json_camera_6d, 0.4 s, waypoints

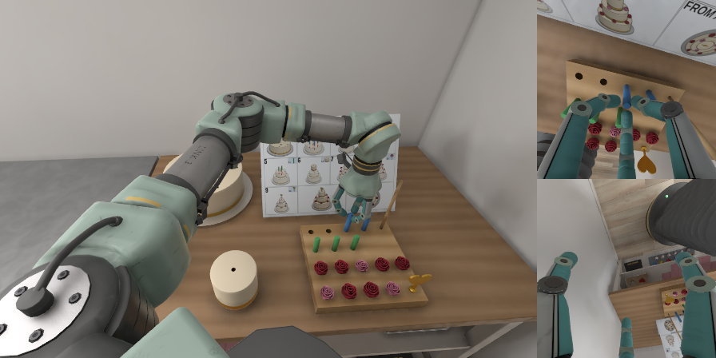R 503 223 119, 0 76 64, -74 -43 51, 142, tips 0 -82 147, 71 41 147, -71 41 147. L 218 89 670, 1 77 64, 67 -48 57, 18, tips 0 16 147, 16 -9 146, -14 -8 147. Base. Head 42 40. Camera 607, 0 -77 -64
{"right": {"position": [0.503, 0.223, 0.119], "rotation": [-0.669, 0.480, -0.567, -0.743, -0.431, 0.512], "gripper": 0.142, "thumb": [0.000, -0.082, 0.147], "index": [0.071, 0.041, 0.147], "middle": [-0.071, 0.041, 0.147]}, "left": {"position": [0.218, 0.089, 0.670], "rotation": [-0.743, -0.427, 0.516, 0.670, -0.480, 0.567], "gripper": 0.018, "thumb": [0.000, 0.016, 0.147], "index": [0.016, -0.009, 0.146], "middle": [-0.014, -0.008, 0.147]}, "base": [0.000, 0.000, 0.000], "head": [0.732, 0.697]}

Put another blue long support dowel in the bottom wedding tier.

{"right": {"position": [0.503, 0.223, 0.119], "rotation": [-0.669, 0.481, -0.567, -0.743, -0.430, 0.513], "gripper": 0.142, "thumb": [0.000, -0.082, 0.147], "index": [0.071, 0.041, 0.147], "middle": [-0.071, 0.041, 0.147]}, "left": {"position": [0.218, 0.095, 0.676], "rotation": [-0.742, -0.427, 0.516, 0.670, -0.480, 0.566], "gripper": 0.000, "thumb": [0.000, 0.009, 0.147], "index": [0.010, -0.005, 0.146], "middle": [-0.008, -0.005, 0.147]}, "base": [0.000, 0.000, 0.000], "head": [0.729, 0.698]}
